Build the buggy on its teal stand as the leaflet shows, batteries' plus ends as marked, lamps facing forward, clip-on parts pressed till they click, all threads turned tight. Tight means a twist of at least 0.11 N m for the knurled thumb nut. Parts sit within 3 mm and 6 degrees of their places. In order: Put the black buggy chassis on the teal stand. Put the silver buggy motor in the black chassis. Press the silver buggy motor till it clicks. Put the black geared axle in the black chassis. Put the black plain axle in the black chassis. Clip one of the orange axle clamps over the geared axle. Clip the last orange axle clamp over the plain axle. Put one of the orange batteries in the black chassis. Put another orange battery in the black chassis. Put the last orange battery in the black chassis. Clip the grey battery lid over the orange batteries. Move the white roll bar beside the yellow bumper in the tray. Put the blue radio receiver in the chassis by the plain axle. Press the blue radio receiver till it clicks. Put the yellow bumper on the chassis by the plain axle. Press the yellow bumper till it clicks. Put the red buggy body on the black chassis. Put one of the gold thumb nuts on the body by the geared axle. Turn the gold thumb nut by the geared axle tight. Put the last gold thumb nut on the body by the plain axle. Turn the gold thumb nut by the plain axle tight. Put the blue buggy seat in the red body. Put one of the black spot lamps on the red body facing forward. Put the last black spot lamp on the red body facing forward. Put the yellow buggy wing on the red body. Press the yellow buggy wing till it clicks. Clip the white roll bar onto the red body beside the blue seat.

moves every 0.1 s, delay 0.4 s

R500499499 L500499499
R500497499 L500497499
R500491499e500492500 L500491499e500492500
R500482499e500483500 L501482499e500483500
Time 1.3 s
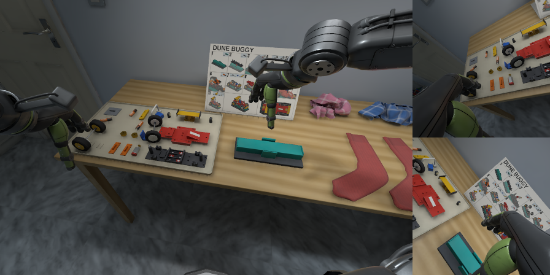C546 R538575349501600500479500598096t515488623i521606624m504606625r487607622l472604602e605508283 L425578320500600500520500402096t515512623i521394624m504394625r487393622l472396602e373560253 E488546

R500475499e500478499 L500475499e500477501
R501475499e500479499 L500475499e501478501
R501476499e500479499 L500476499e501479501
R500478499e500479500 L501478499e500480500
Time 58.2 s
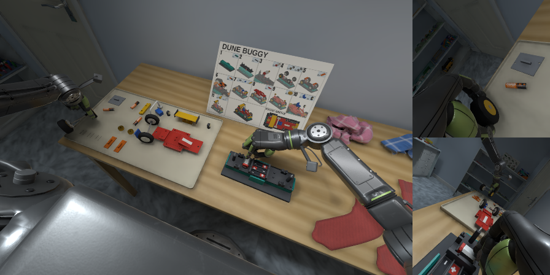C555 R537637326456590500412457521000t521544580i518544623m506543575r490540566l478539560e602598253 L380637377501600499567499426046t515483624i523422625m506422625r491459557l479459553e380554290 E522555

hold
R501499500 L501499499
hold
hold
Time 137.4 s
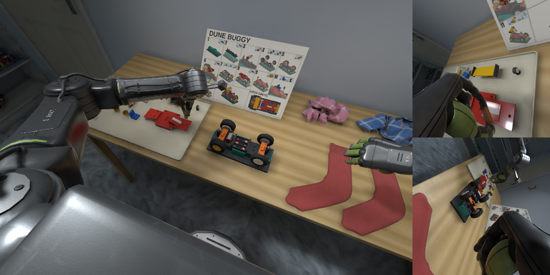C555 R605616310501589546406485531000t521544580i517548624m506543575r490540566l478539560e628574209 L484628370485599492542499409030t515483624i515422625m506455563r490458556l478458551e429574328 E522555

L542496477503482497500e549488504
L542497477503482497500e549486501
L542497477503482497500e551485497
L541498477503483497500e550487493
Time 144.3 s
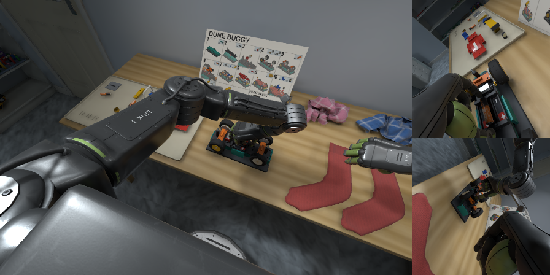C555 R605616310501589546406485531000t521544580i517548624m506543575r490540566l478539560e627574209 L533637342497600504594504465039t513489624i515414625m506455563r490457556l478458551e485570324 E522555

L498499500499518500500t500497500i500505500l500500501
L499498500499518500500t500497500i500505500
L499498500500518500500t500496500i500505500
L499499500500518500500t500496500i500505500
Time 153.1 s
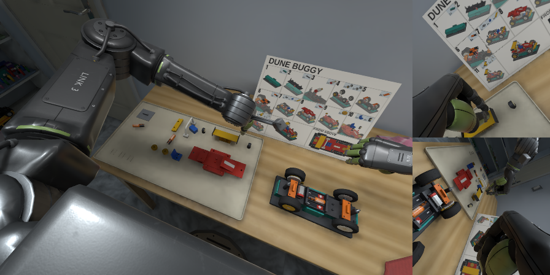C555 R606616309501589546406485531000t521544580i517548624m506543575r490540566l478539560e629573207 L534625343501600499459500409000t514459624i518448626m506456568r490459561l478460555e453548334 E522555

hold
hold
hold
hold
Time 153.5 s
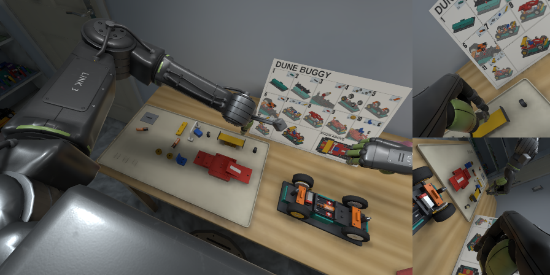C555 R605616309501589546406485531000t521544580i517548624m506543575r490540566l478539560e627573209 L533625344500600500459500409000t514459624i518448626m506456568r490459561l478460555e451548335 E522555

hold
hold
hold
L488497502500503500500t500500499i500499500m500500501
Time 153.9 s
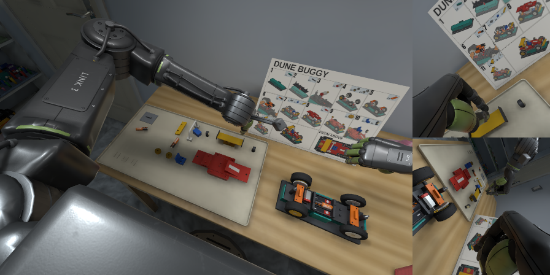C555 R605616310501589546406485531000t521544580i517548624m506543575r490540566l478539560e628574209 L533625344500600500459500409000t514459624i518448626m506456568r490459561l478460555e452548335 E522555

L474496505500507500500t500514501i499485502m500500503r500500502l500500502
R497498500 L461498509500511500500t500529501i498470502m500500505r500502503l500501504
L453502510500514499500t500532500i498467500m500500505r500502503e447493492
L450504511500515499500i498478498r500501503e444495487
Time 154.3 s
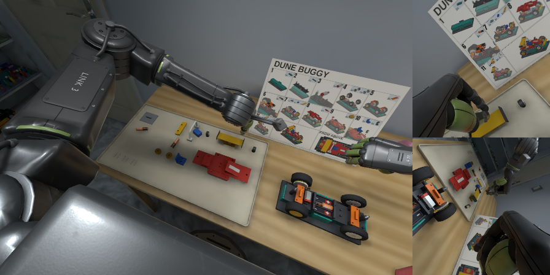C555 R605616310500589546406485531000t521544580i517548624m506543575r490540566l478539560e627574209 L532625345500600500457500410000t514460624i518448626m506456568r490459561l478460555e449548335 E522555

L450504510500515500500t500510499i499491498l501500501e446496483
L450505510500515500500
L451503511500516500500r500499501e450503476
L450505511499515500500i500501500e454507474
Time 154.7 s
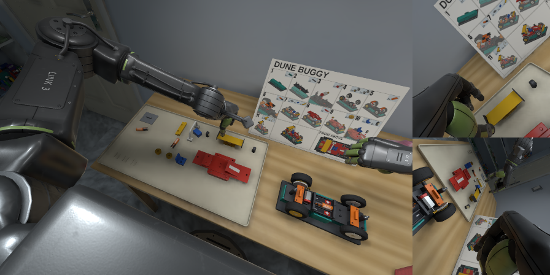C555 R605616310501589546406485531000t521544580i517548624m506543575r490540566l478539560e628574209 L514626349501600500441500419039t514490624i516416627m506456574r490461564l478461559e428546331 E522555

L450507511500515500500t501499500e460511473
L452506511500515500500e465510473
L453506510500515501500i500501499e473507476
L455504510501514501500t500499500e478505480
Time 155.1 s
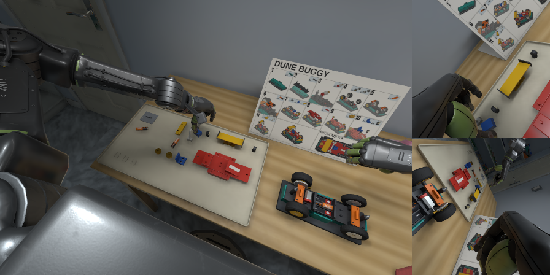C555 R605616310501589546406485531000t521544580i517548624m506543575r490540566l478539560e628574209 L490629355500600499423500436043t514493624i515414626m506456574r490460566l479461559e406547321 E522555

L457505509501514500500e483508482
L456506509500515500500e486511483
L453505510500515500500e489508487
L451505510500516500500
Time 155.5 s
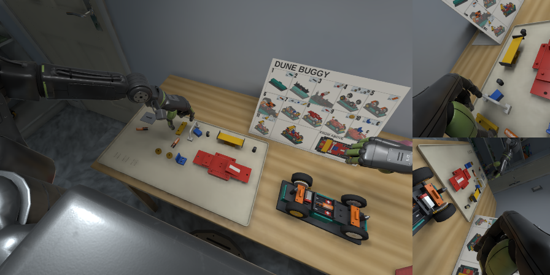C555 R606616310501589546406485531000t521544580i517548624m506543575r490540566l478539560e628574209 L473631359500600499413500451041t515492624i515415625m506456574r490460566l479461559e394550311 E522555

L451505510500516500500
L453507510500516501500
L457507510500515501500
L465508507500512500500
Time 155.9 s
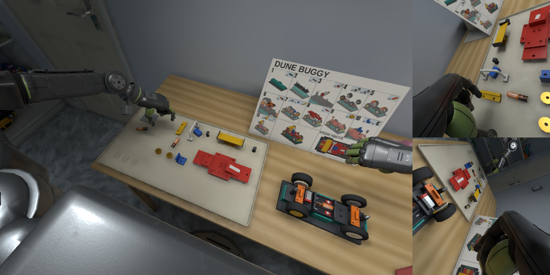C555 R605616310501589546406485531000t521544580i517548624m506543575r490540566l478539560e628574209 L453633364500600499404500471041t515492624i515415625m506456574r490460566l479461559e389553305 E522555

L476510505500508500500
L486508502501505500500
L495504500
hold
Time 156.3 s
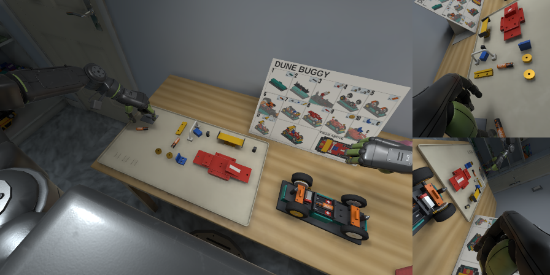C555 R606616310501589546406485531000t521544580i517548624m506543575r490540566l478539560e628574209 L434637368500600499400500493041t515492624i515415625m506456574r490460566l479461559e390556306 E522555

hold
hold
hold
hold
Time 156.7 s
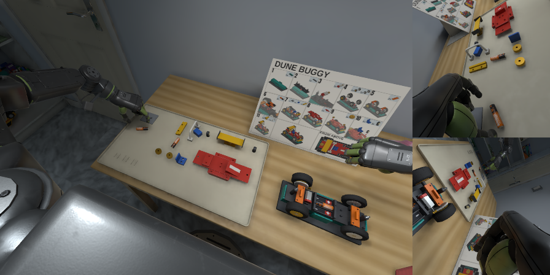C555 R606616310501589546406485531000t521544580i517548624m506543575r490540566l478539560e628574209 L431639369501600499400501496041t515492624i515415625m506456574r490460566l479461559e391557307 E522555

hold
L501498499
hold
L500499499
hold
L500500499
L501507499
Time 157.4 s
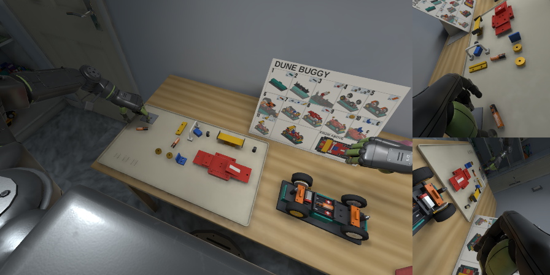C555 R606616310501589546406485531000t521544580i517548624m506543575r490540566l478539560e628574209 L432639369500600500400500496041t515492624i515415625m506456574r490460566l479461559e391557307 E522555

L501515500500499500500
L501518500
L501518500500499500500
L500514499
L500509499e505502505
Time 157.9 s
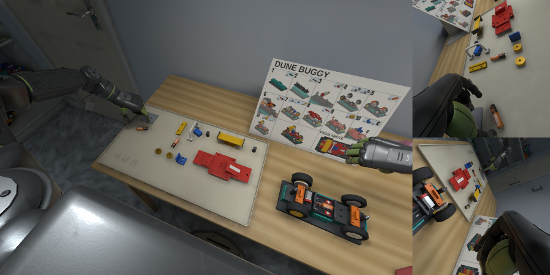C555 R606616310501589546406485531000t521544580i517548624m506543575r490540566l478539560e628574209 L432642369500600500400500496041t515492624i515415625m506456574r490460566l479461559e392559308 E522555

L500507499
L500506499
L500504498
hold
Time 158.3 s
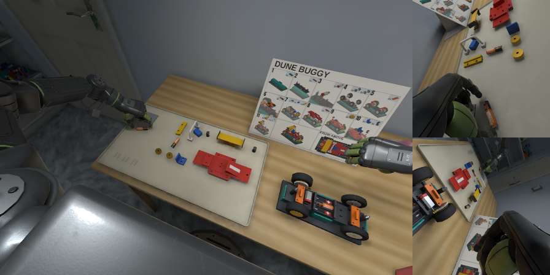C555 R605616310501589546406485531000t521544580i517548624m506543575r490540566l478539560e628574209 L432649369500600499400500494041t515492624i515415625m506456574r490460566l479461559e394561310 E522555

L500499499
L500499499t500495500i500506500
hold
Lt500495500i500506500
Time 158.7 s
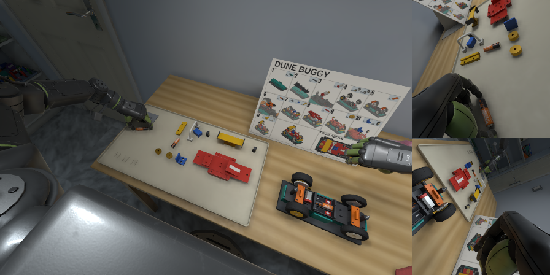C555 R605616310501589546406485531000t521544580i517548624m506543575r490540566l478539560e628574209 L432652369500600499400500494041t515492624i515415625m506456574r490460566l479461559e395562310 E522555

Lt500496500i500505500
Lt500497500i500504500
Lt500497500i500504500
Lt500499500i500502500
Lt500494500i500506500m500500498r500500498l500500499
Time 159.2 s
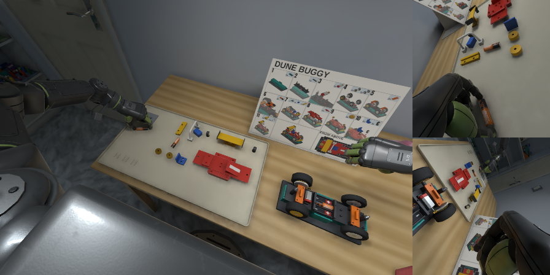C555 R606616310501589546406485531000t521544580i517548624m506543575r490540566l478539560e628574209 L432652369500600499400500494032t515486624i515421625m506456574r490460566l479461559e395562311 E522555

Lt501492499i501508499m500500497r500500497l500500497
L500496499m500500497l501500497
L500493499t501491499i501509499m500500497r500500497
L500488500t500491499m500500497r500500497l501499498
L501483500m500500497l500500498
L501478499m500500497r500500497l500500498
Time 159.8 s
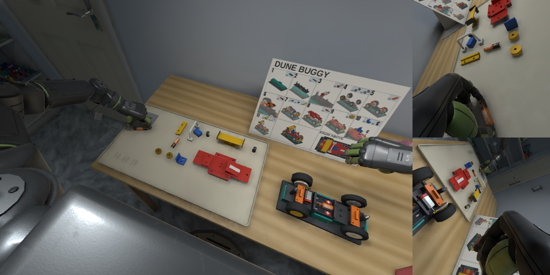C555 R605616310501589546406485531000t521544580i517548624m506543575r490540566l478539560e628574209 L432651369500600499400500494030t515485624i515424625m506456571r490460563l479461557e395562310 E522555

L500477499m500500497l500500498
L500484499m500500497r500499497l500499498
hold
Lm500500497l500499498
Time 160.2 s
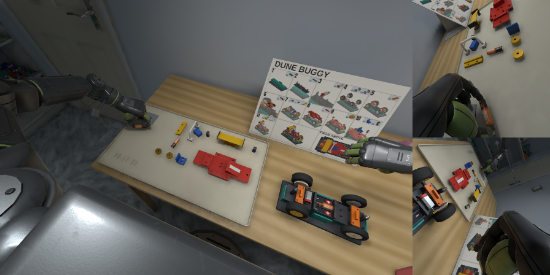C555 R605616310501589546406485531000t521544580i517548624m506543575r490540566l478539560e628574209 L432645369500600499400500494030t515485624i515424625m506456568r490460560l479460555e393559309 E522555

Lm500499498r499499498
L500498499
R500499499 L500492498
L500486499t501491499r500498499l500499499
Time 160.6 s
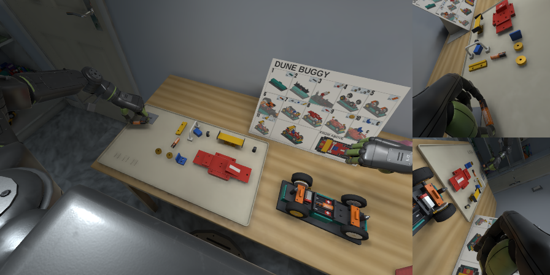C555 R606616310501589546406485531000t521544580i517548624m506543575r490540566l478539560e628574209 L432641369500600499400500494030t515485624i515424625m507456565r490459558l479459553e392558308 E522555

L500488499
hold
hold
hold
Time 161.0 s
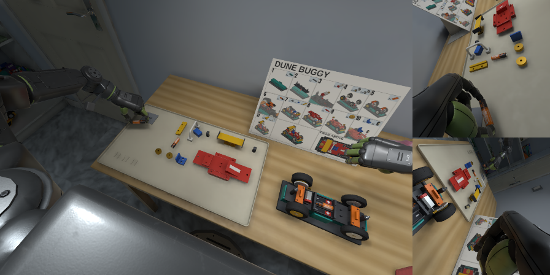C555 R606616310501589546406485531000t521544580i517548624m506543575r490540566l478539560e628574209 L432638369500600499400500494030t515485624i515424625m506455563r490458556l478459551e391557307 E522555

B499497500
B495490500
B489480500
B484469500
B479459499
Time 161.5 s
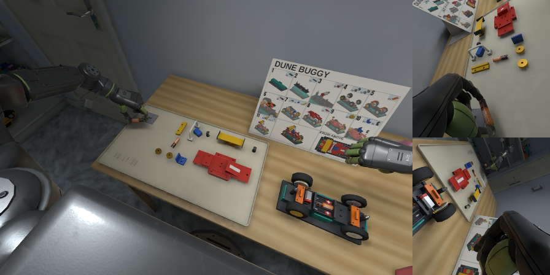C555 R606616310501589546406485531000t521544580i517548624m506543575r490540566l478539560e629574209 L432637369500600499400500494030t515485624i515424625m506455563r490457556l478458551e391557306 E522555

B475451499
B472445499
B471442499
B470442499
